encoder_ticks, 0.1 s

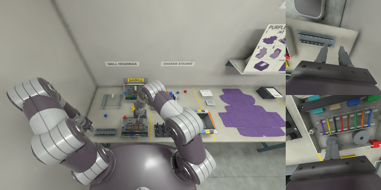R joints -32 42 36 83 0 20 32, 390 21 49, -1 0 -100, 0 100 0, 0. L joints 42 17 42 109 1 12 -43, 277 383 119, 0 -1 -100, 0 100 -1, 37. Torso joints 796. Base. Head 0 52. Camera 18 2 846, 62 0 -78, 0 -100 0
1680,2525,2459,2987,2053,2274,2410,0,2524,2246,2531,3283,2058,2184,1564,37,796,0,0,2048,2047,2634

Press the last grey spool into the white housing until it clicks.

1680,2529,2460,2985,2053,2271,2410,0,2524,2246,2531,3283,2058,2184,1564,37,796,0,0,2048,2047,2634
